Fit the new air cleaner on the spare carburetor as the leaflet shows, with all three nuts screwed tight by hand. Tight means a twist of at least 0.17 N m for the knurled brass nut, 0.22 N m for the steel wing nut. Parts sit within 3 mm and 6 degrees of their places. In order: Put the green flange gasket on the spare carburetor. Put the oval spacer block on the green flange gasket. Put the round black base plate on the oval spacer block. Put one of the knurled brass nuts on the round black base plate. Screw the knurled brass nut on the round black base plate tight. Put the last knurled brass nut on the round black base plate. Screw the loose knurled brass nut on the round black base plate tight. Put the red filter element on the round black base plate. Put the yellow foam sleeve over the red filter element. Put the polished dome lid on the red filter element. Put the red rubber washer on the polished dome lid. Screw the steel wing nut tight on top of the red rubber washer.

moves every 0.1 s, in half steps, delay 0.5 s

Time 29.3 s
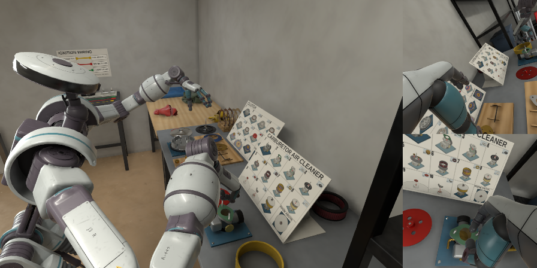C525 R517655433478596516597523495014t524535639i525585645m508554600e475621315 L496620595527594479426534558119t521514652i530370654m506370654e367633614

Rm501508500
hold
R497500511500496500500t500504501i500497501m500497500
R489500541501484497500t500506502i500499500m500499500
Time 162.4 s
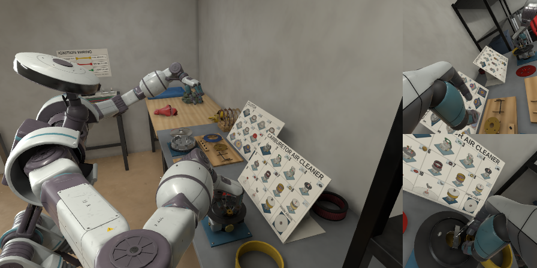C525 R526662425505600500600495501008t523538653i524577655m509555578e474593312 L493618613529592475430538561012t522465653i523419655m509446592e366624616

Ri498508500m500498509
Rt499497500i499508500m500498509
R500496500i499506500m500500506
R500488500t500501500m499502504
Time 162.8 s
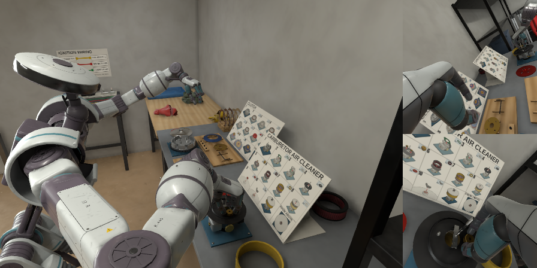C525 R526662425504600500600496501011t523536653i523579655m509555579e474593312 L493618613529593475430538561012t522465653i523419655m509446592e366624616

R500482500i500500501m500500503
R500480500i501496500m500500503
R500484500i501495500m500500502
hold
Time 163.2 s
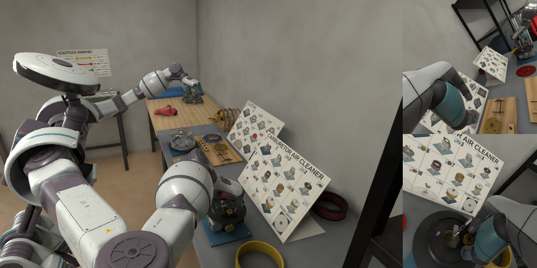C525 R526661425505600500600495501019t522531653i522587654m509553589e474593311 L493617613529593475430538561012t522465653i523419655m509446592e366624616

hold
hold
hold
hold
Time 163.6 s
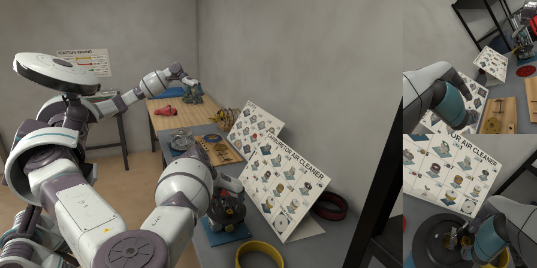C525 R525657425505600500600495501018t522531653i523586655m509554592e473592311 L493617613529593475430538561012t522465653i523419655m509446592e366624616

R501500502
hold
R501500502
hold
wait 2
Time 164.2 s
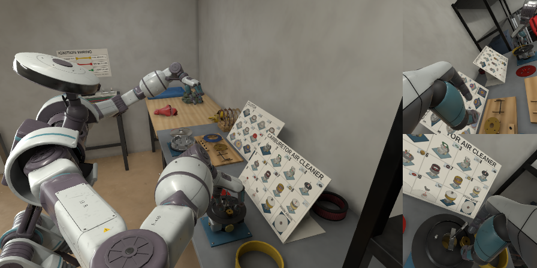C525 R526657425504600500600496501018t522531653i523585655m509554593e473592311 L493617613529593475430538561012t522465653i523419655m509446592e366624616

Rt499496501i500506501m500500505
Rt499482503i502520503m499505525
Rt500468501i505534501m498531551
Rt501465499i509535498m499559554
Rt501471496i507522497m501568534
Ri506512497m503541510
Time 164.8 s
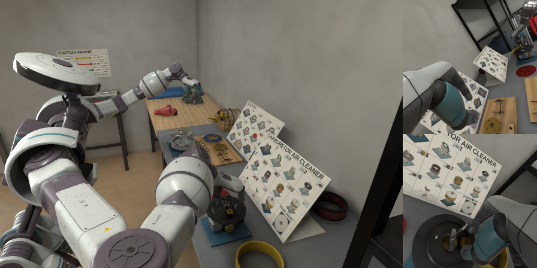C525 R526657425504600500600496501019t522531653i523586655m509554594e474592312 L493617613529593475430538561012t522465653i523419655m509446592e366624616

Rm502523500
hold
hold
hold
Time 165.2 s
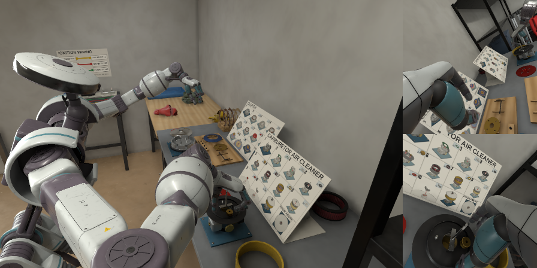C525 R526657425504600500600496501103t522493654i531625655m507607654e474592312 L493617613529593475430538561012t522465653i523419655m509446592e366624616

R500470500
R500438500e494476497
R500420500e494472497
R501418502t500502501i500498501m500498500e498470504
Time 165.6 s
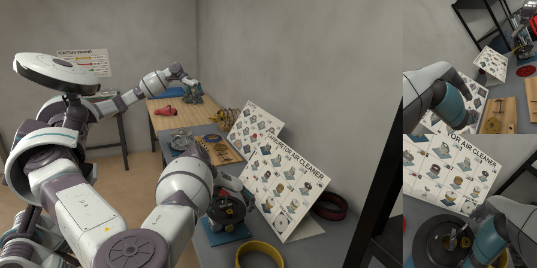C525 R526657425504600500600496501119t522486652i534630653m509630654e474592312 L493617613529593475430538561012t522465653i523419655m509446592e366624616

R499428510i500499501
R494440522500498500500t500507501i500495501
R487464542498494501500t500505501m500496500
R482486557498492501500t499505501i500495500m500493500
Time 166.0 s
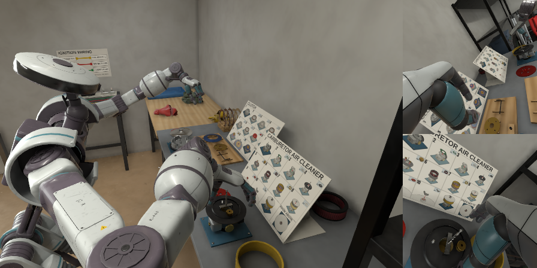C525 R526646425505600500600495501119t522486652i534630653m509630654e473588311 L493617613529592475430538561012t522465653i523419655m509446592e366624616

R479498563500490500500t499506500i500496498m500495500
R480500565500490500500t500507500i500497498m500495500e538474550
R479500563500490500500t500509500m500493500
R477498564500492500500t500504500i501496499m500490500
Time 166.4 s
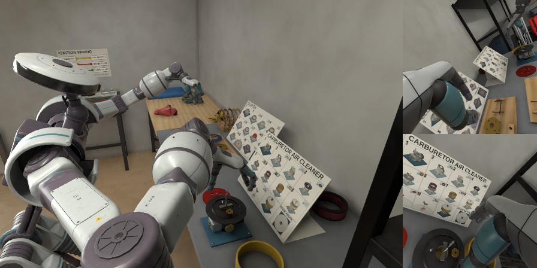C525 R524634430505600500600495503112t522492653i533622656m509628654e475583315 L493617612529593475430538561012t522465653i523419655m509446592e366624616

R477500564501492502500t500504500i501493500m500489500
R478498566501490502500t500505500i500490500m500489500
R480498565501490502500t500508500i500490500m500489500e531480554
R479498563500490500500t500510500i500491500m500495500e529478555
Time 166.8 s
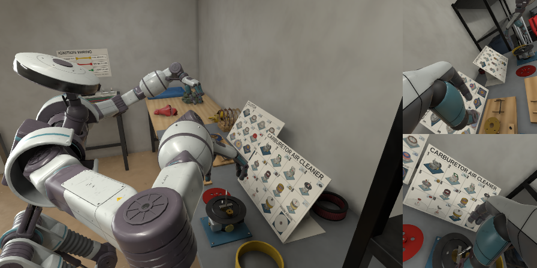C525 R520633444505600500599495510098t521500653i533616655m509620654e484578325 L493617613529593475430538561012t522465653i523419655m509446592e366624616

R477500564500492500500t500510500i500491500m500495500e531482561
R477502564500492500500t500510500i500495500m500494500e530488556
R479504563500490500500t500510500i500495500m500491500e527490558
R479504563503490501500t500510500i500494500m500489500e523490556
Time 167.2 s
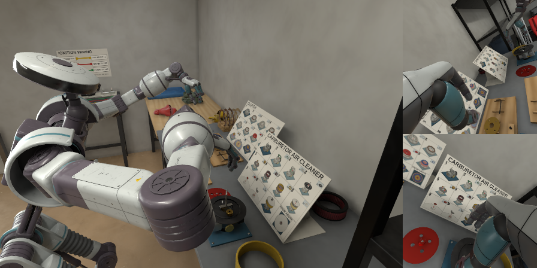C525 R515633458504600500599496517079t521506653i534606655m509606654e492574337 L493618613529593475430538561012t522465653i523419655m509446592e366624616

R479506563503492501500t500509500i500491500m500489500
R479508563500492500500t500510500i500489500m500490500
R475514572500490500500t500503500i500494500m500495500
R471520582500488500500t500503500i500495500m500496500
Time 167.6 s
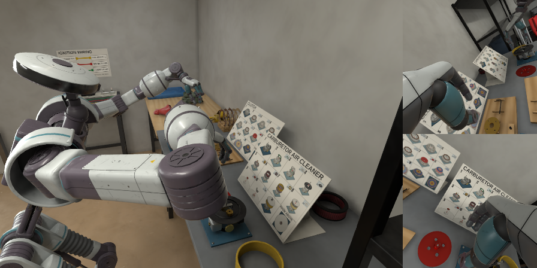C525 R510633472504600500597496523059t521518653i534598655m509598654e498571351 L493618613529593475430538561012t522465653i523419655m509446592e366624616

R469526590500486500500m500499500e524502593
R467532595501486502500t501510498i499494499m500495499e521506596
R468536597503486501500t500503500i500499500m501500500e518514598
R467540595502486499500e514518600
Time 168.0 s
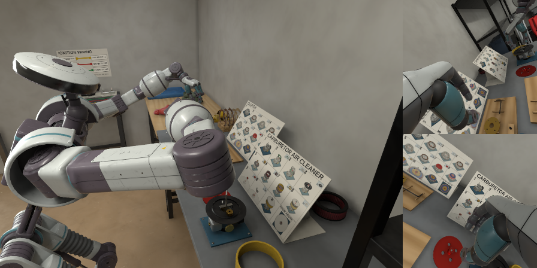C525 R505635486503600500595497530037t521529654i534586655m509586654e503570366 L493617612529593475430538561012t522465653i523419655m509446592e366624616

R467540595502486499500m500502500e511518598
R467542595503486501500i500501500
R467542595503486501500
R467544595501484502500
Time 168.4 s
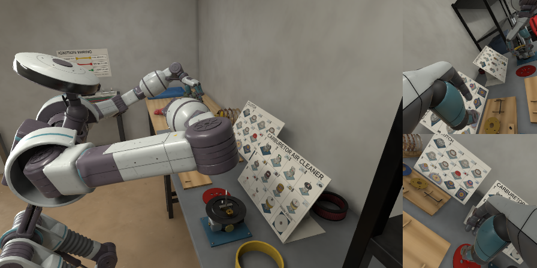C525 R498642507502600500592498539027t522535653i533582654m509583654e508571387 L493618613528593475430538561012t522465653i523419655m509446592e366625616

R469544594500484500500
R469544594502486499500
R470544591503486501500e486528587
R470548584503488501500
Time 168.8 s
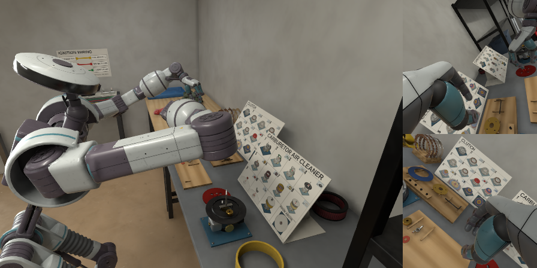C525 R490651527502600501587498549032t521532654i534584655m509584654e510576408 L493618613528593475430538561012t522465653i523419655m509446592e366624616

R477552569503492498500
R482558549
R491554536
R493548527
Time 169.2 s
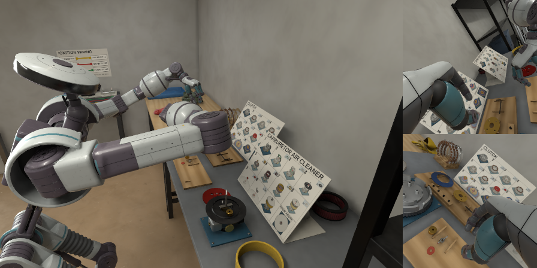C525 R483661548501600500581499558032t521532654i534584655m509584654e507582428 L493618613528593475430538561012t522465653i523419655m509446592e366624616

R497528515
hold
hold
hold
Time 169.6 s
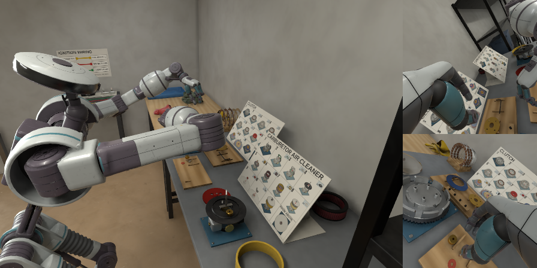C525 R479672560502600501579498561032t521532654i534584655m509585654e505590441 L493618613529593475430538561012t522465653i523419655m509446592e366624616

hold
hold
R496514509
R493528516
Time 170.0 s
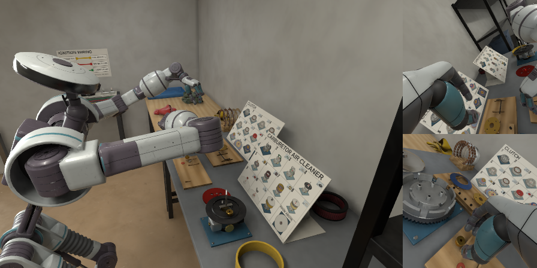C525 R478676562502600501579498561032t521532654i534584655m509585654e504593443 L493617613529593475430538561012t522465653i523419655m509446592e366624616

R494534510
R498532504
R498526501
R500518500
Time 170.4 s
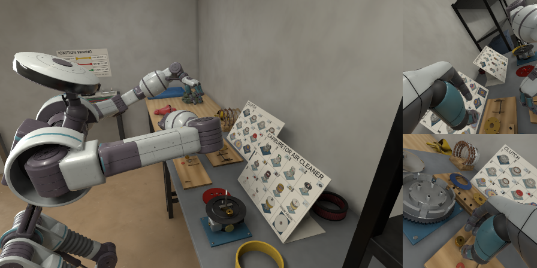C525 R478677563502600502579497561032t521532654i534584655m509585654e504593444 L493617613529593475430538561012t522465653i523419655m509446592e366624616

hold
hold
R500502500t500503500i500498500m500499501
Rt500506500i500495500m500496501
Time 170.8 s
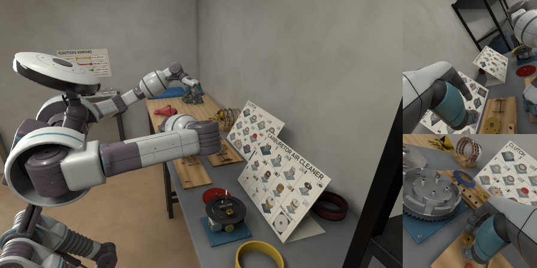C525 R477684564502600501579498561032t521532654i534584655m509585654e503598446 L493618613529593475430538561012t522465653i523419655m509446592e366624616

Ri500495500m500495500
Rt500506500i500494500m500494500
Rt500506500i500494500m500494500
Rt500506500i500494500m500495500
Rt500502500i500499500m500494500
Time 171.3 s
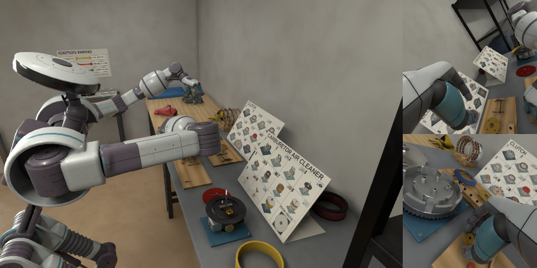C525 R477684564502600502579498561030t521533654i534583655m509584655e503598446 L493617613529593475430538561012t522465653i523419655m509446592e366624616

Rt500504499i500498499m500499499
Rt501509497i499495498m500497498
Rt501515496i499493498m500495497
Rt502517495i499492498m500493497
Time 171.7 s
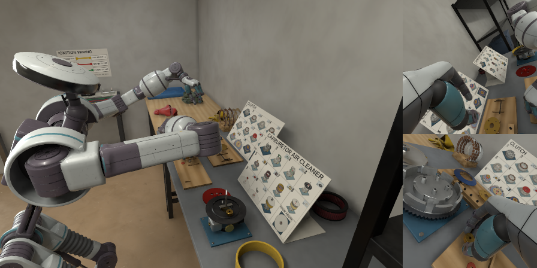C525 R477684564502600502579498561018t521538654i534576655m509577655e503598446 L493617613529593475430538561012t522465653i523419655m509446592e366624616

hold
hold
R500494500i498492497
R500484500
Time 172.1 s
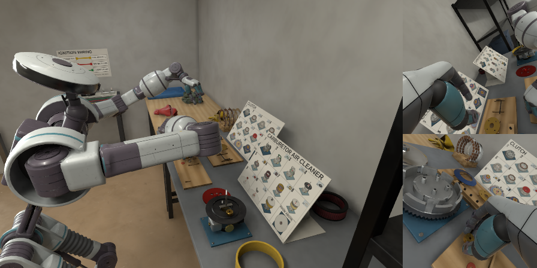C525 R477684564502600502579498561016t521539654i534575655m509576654e503598446 L493617613529593475430538561012t522465653i523419655m509446592e366624616

R500472500
R500464500
R500458500
R500458500
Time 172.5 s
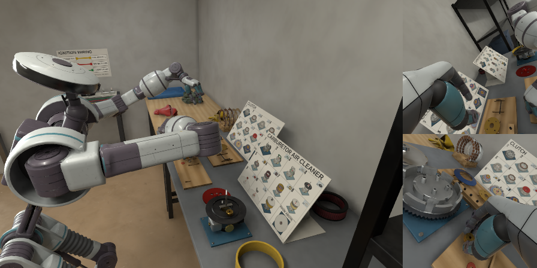C525 R477684564502600502579498561014t521541653i534575655m509575654e503598446 L493617613529593475430538561012t522465653i523419655m509446592e366624616

R500472500
hold
hold
hold
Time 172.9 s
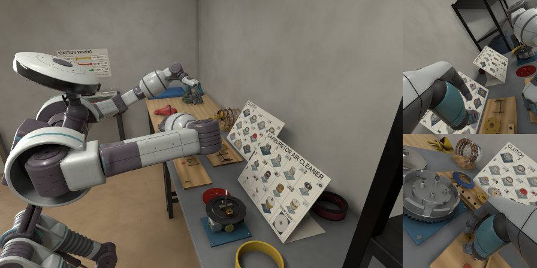C525 R478678564502600502579497561014t521541653i534575655m509575654e503594445 L493617613529592475430538561012t522465653i523419655m509446592e366624616

R511490471
R524478438
R534468415
R535468406499500503500
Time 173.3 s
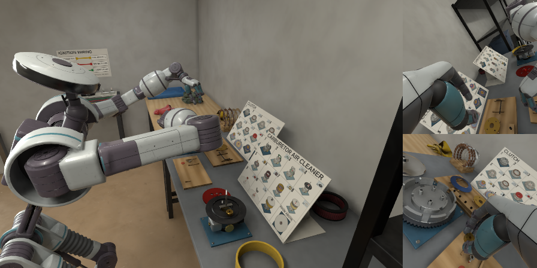C525 R477673564502600502579497561014t521541653i534575655m509575654e503592445 L493618613529593475430538561012t522465653i523419655m509446592e366624616

R537466404
R537468404
R537468404
R537466404e504468391
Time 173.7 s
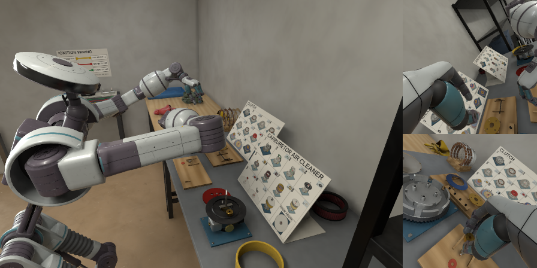C525 R482670553502600502579497561014t521541653i534575655m509575654e507588433 L493618613529592475430538561012t522465653i523419655m509446592e366624616

R536466403
R536470403
R536474403
R534478404
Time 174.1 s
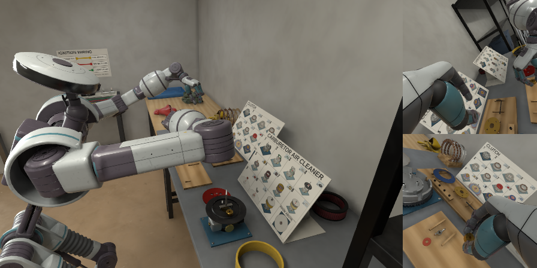C525 R490662533502600502579497561014t521541653i534575655m509575654e511584410 L493618613529592475430538560012t522465653i523419655m509446592e366624616

R530482409498504501500e479488396
R529486414498506501500e476490407
R527488419497508499500e477496412
R526490420497508499500e474500416
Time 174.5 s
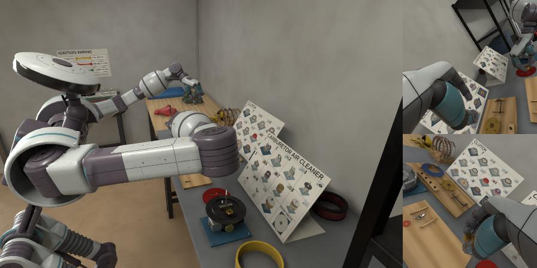C525 R498656512502600502579497561014t521541653i534575655m509575654e510579385 L493617613529592475430538561012t522465653i523419655m509446592e366624616

R525496419498508501500e470502416
R525498419500508500500
R525496419499508498500
R525498419497508499500
